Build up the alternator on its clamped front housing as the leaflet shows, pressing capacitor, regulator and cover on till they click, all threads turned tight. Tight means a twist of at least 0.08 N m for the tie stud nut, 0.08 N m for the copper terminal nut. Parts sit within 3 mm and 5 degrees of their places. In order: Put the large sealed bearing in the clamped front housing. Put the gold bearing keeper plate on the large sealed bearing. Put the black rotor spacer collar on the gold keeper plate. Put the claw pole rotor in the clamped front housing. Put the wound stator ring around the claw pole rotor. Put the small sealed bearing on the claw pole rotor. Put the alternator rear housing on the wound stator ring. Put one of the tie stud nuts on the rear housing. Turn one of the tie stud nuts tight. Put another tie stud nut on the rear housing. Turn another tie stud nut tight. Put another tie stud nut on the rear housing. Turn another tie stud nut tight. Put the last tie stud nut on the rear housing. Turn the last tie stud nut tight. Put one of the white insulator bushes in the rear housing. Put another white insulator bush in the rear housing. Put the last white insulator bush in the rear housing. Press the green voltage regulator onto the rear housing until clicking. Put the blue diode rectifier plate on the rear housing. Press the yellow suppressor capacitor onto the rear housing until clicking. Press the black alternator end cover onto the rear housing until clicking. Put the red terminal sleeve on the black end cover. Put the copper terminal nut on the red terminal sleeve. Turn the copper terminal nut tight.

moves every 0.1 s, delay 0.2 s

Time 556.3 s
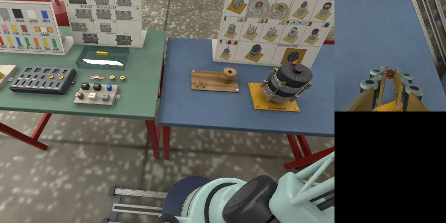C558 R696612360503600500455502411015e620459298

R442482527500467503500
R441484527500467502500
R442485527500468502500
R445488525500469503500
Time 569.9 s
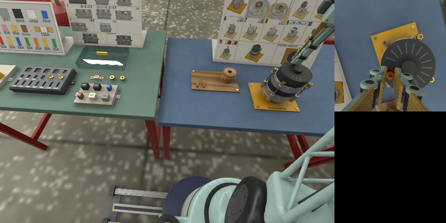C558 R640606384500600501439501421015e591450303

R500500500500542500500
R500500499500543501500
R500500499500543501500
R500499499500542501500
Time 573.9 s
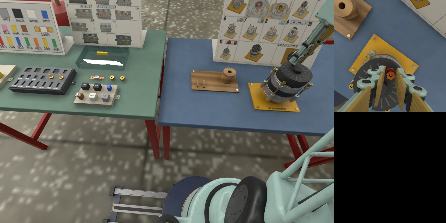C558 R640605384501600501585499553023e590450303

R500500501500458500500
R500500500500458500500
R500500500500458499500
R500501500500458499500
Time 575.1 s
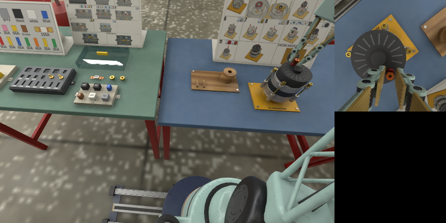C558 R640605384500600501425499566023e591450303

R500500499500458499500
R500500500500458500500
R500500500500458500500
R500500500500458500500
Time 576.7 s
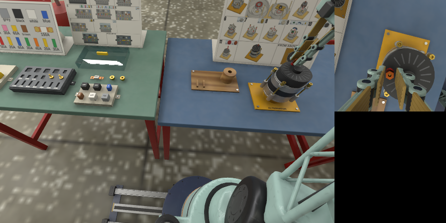C558 R640605384500600501515501401023e591450303

hold
R500500500500500500487
hold
hold
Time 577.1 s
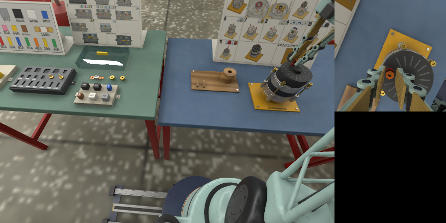C558 R640605384500600501520501402023e591450303

hold
hold
R500500500500501500494
hold
R500500500500500500500
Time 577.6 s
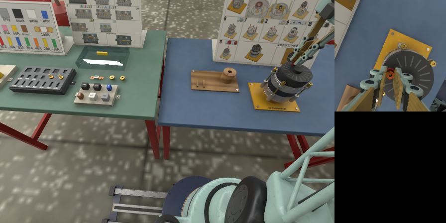C558 R640605384500600501520501402015e591450303

hold
hold
R500500500500517500500
R500500500500534500500
R500500500500542500500
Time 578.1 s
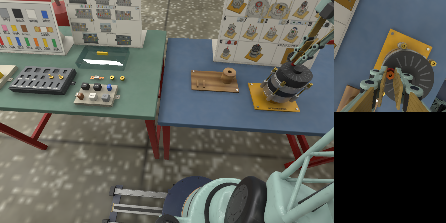C558 R640605384500600501511501401015e591450303

R500500500501542501500
R500500500501542501500
R500500500500542501500
R500500500500542500500
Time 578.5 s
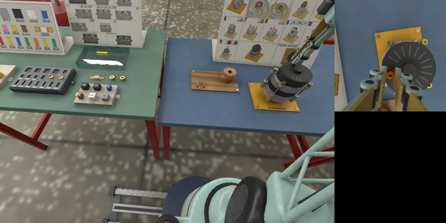C558 R640605384500600501451501413015e591450303

R500500500500542500500
R500500499500542501500
R500500500500542501500
R500500499500542500500
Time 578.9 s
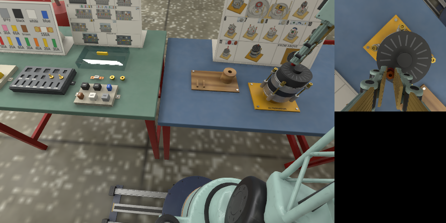C558 R640605384500600501410501457015e591450303

R500500499500542500500
R500500499500543501500
R500500499500542501500
R499500499500542501500
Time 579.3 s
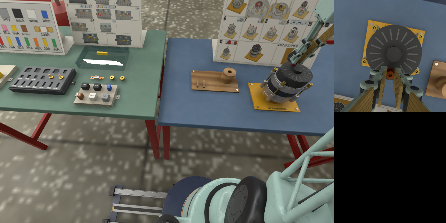C558 R641605385500600501402500518015e591450303

R499500499500542501500
R499500499500542501500
R499500499500542501500
R499500499500542501500
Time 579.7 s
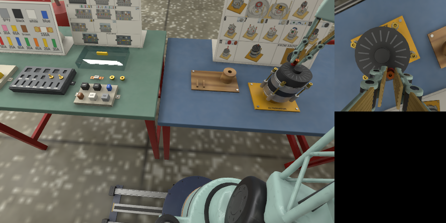C558 R641605384501600501430500571015e591450303

R499500499501542501500
R499500500501542501500
R499500500501542501500
R499500500500542501500
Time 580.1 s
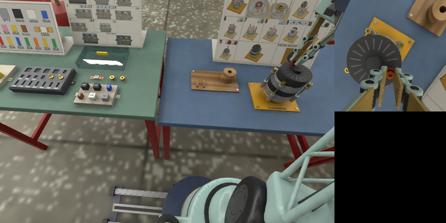C558 R641606384501600501492499600015e590450303

R499500500500542501500
R499500500501542501500
R499500500501542501500
R499500500501542501500
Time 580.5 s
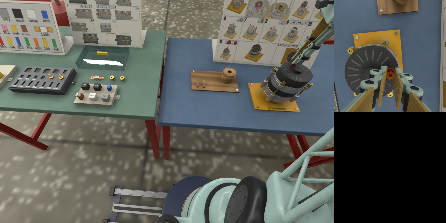C558 R641606384501600501545499589015e590450303

R499500501500543501500
R499500501501542501500
R499500501501542501500
R499500500501542501500
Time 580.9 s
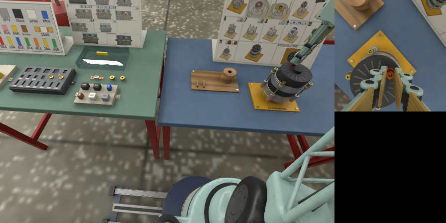C558 R641606384501600501588499547015e591450303

R499500500500542501500
R500500500500542501500
R500499500500537501510
R500499500501521501508
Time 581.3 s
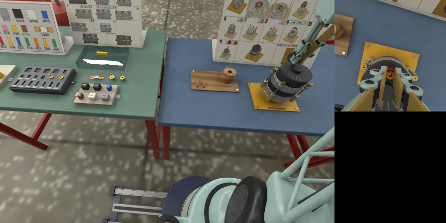C558 R640606384501600501599499487015e591450303

R500499500501507500500
R500500500
R500501501500494500500
R500500500499479500500
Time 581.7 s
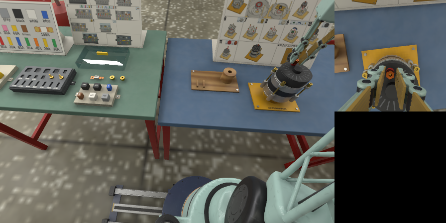C558 R640606384501600501595500468023e591450303

R500500500499465500500
R500500500500458500500
R500500500500457500500
R500500500500458499500
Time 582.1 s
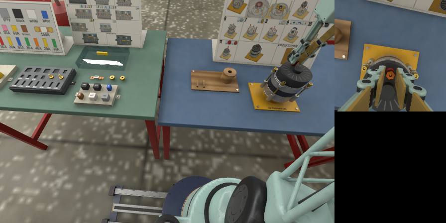C558 R640606384500600501599500510023e591450303

R500500500500458499500
R500500500500458500500
R500500500500458500500
R500500500500458500500
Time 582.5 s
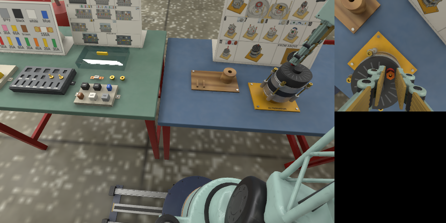C558 R640605384500600501575499566023e591450303

R500500500500458499500
R500500500500458499500
R500500500500458500500
R500500500500458500500
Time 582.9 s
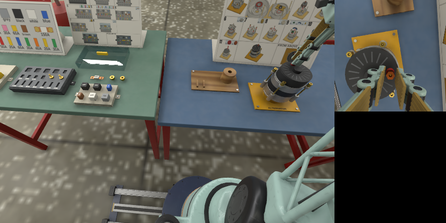C558 R640606384501600501523499597023e591450303

R500500500500458499500
R500500500499458499500
R500499500499458499500
R500500500500458500500
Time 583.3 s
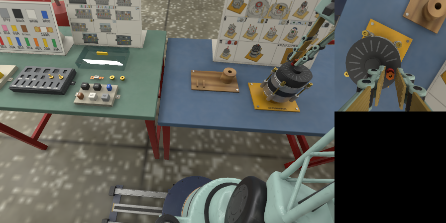C558 R640605384501600501462499592023e591450303

R500500499500458500500
R500500500500458500500
R500500501500458499500
R500500500500458499500
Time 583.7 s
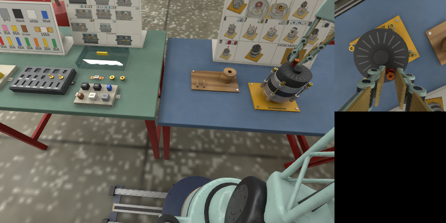C558 R640605384500600501415499553023e591450303

R500500500500458499500
R500500500500458500500
R500500500500458500500
R500500500500458499500
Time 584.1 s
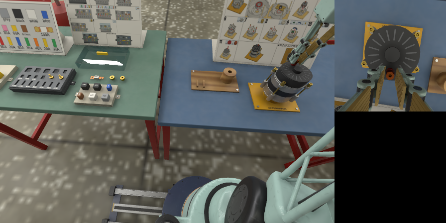C558 R640605384500600501400500494023e591450303

R500500500500458499500
R500500500499458499500
R501501500499458500500
R500500500500458500500
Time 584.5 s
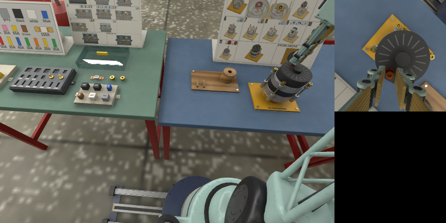C558 R640605384501600501422501437023e590450303

R500500499500458500500
R499500500500458499500
R500500500500458499500
R500499500500458500500
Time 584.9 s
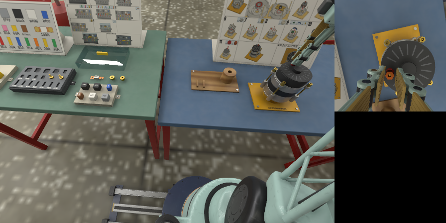C558 R640606384500600501473501404023e591450303

R500500500500466500500
R500501500500482500500
R500500500
hold
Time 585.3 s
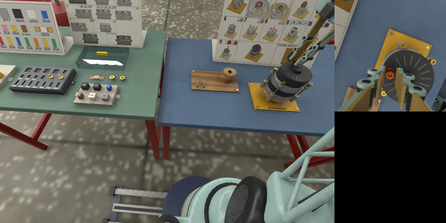C558 R640606384500600501520501402023e591450303

R500500500500501500487
hold
R500500500500500500500
hold
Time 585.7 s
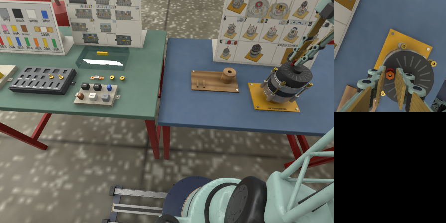C558 R640606384500600501520501402016e591450303

hold
R500500500500500500494
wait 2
R500500500500517500500
R500500500500534500500
R500500500500542500500
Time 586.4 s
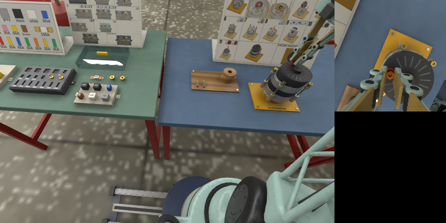C558 R640606384500600501511501401015e591450303

R500500500500542501500
R500500500500542501500
R500500500500542501500
R500500499500543500500
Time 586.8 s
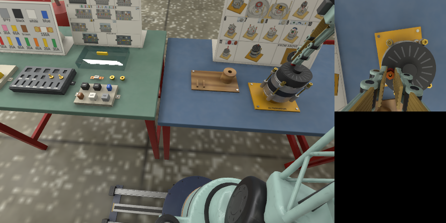C558 R640606384500600501452501412015e591450303

R500499499500543500500
R500499499500542500500
R500500500500542501500
R500500500500542501500
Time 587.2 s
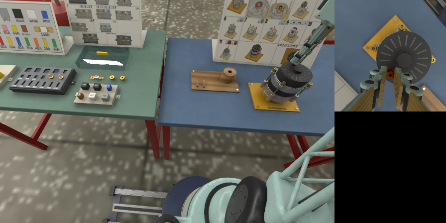C558 R640606384501600501410501457015e591450303

R500500500501542501500
R500499499501542500500
R500499499500542501500
R499499500500542501500
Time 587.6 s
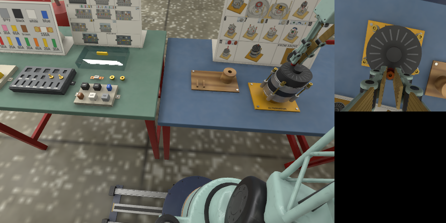C558 R641606384501600502402500518015e591450303

R499499500500542501500
R499499500500542501500
R500500500500542501500
R500499500500542501500
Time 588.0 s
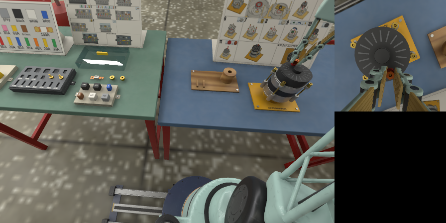C558 R641606384501600501430500571015e590450303

R499499500501542501500
R499499500501542501500
R499499500500543501500
R499499500500542501500
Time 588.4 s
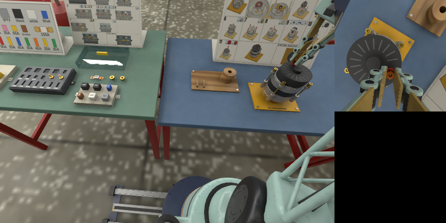C558 R641606384501600501485499599015e590450303

R499499500501542501500
R499499500501542501500
R499499500500542501500
R499499500500542501500
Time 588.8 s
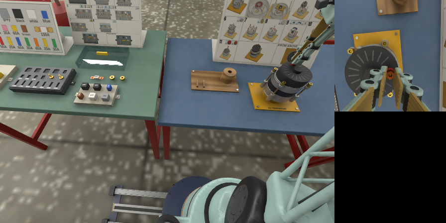C558 R641606384501600501545499589015e591450303

R499499500501542501500
R499499500501542501500
R500499500500543501500
R500499500500542501500
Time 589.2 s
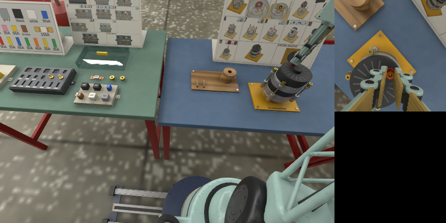C558 R640606384501600501588499547015e591450303

R499499500501542501500
R499499500501542500500
R500499500500537500510
R500499501500522501508
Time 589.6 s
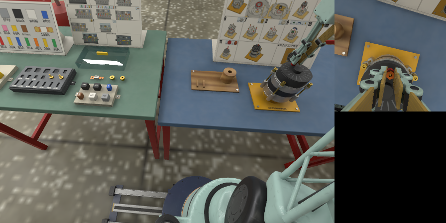C558 R640606384501600501599499487015e590450303

hold
hold
R500500500500494500500
R500500499500479499500
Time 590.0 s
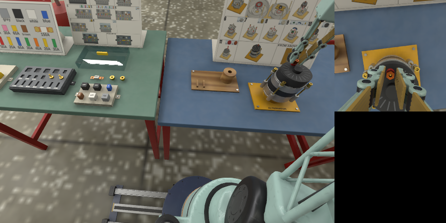C558 R640605384500600501595500467023e591450303

R500500499500465499500
R500500500500459500500
R500500501500459500500
R500500500500458499500
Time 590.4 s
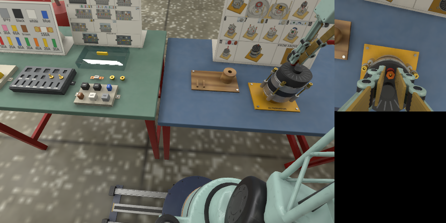C558 R640605384500600501600500509023e591450303

R500500499500458499500
R500500500499459500500
R500500500499459500500
R500500500500459499500
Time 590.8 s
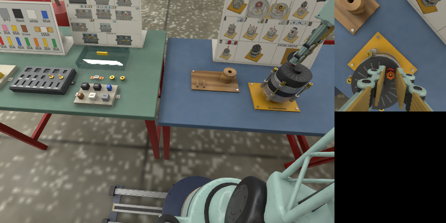C558 R640605384500600501576499565023e591450303

R500500500500458499500
R500500501500458500500
R500500500500459500500
R500500499500459500500
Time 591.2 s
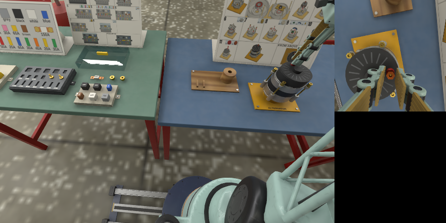C558 R640605384500600501525499597023e591450303

R500500500500459499500
R500500501500458499500
R500500500500459499500
R500500500499459500500
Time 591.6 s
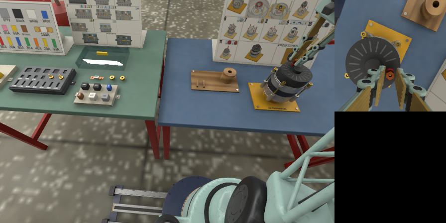C558 R640605384500600501465499594023e591450303

R500500500499459500500
R500500500500458500500
R500500499500459499500
R500500500500459499500
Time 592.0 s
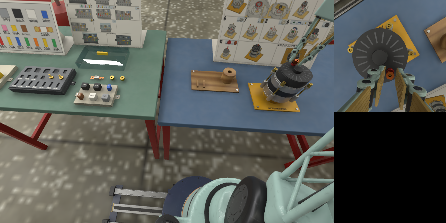C558 R640605384500600501418499557023e591450303

R500500500500459499500
R500500500500458500500
R500500500500458500500
R500500500500459500500
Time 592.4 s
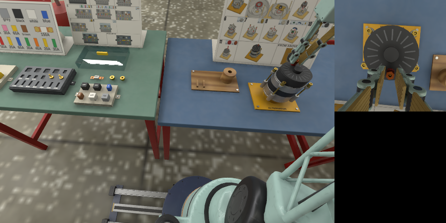C558 R640605384500600501400500492023e591450303

R500500500500459499500
R500500500500459499500
R500500500500471499500
R501500500500487500500
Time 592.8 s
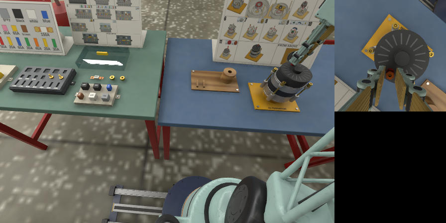C558 R640605384500600501418501443023e591450303

R500500500
R500500500500500500477
hold
hold
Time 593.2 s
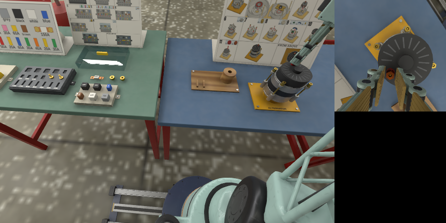C558 R640606384500600501425501434023e591450303

hold
hold
hold
R500500500500518500500
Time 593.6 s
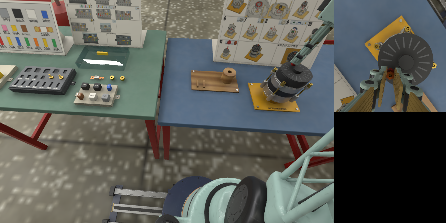C558 R640606384500600501425501434015e591450303

R500500500500535501500
R500500500500542501500
R500500500500542501500
R500500500500542500500
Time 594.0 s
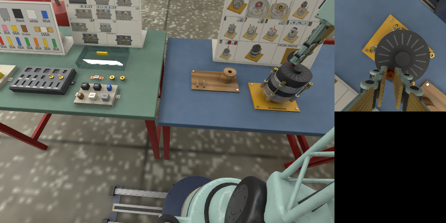C558 R640606384500600501405501468015e591450303

R500500500500543501500
R500500500500543501500
R500500500500542501500
R500500500501542500500
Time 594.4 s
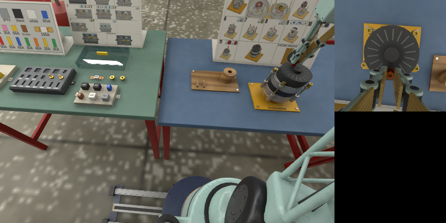C558 R640606384500600501405500530015e591450303

R500500500501542501500
R500500500500542501500
R500500500500543501500
R500500500500543500500
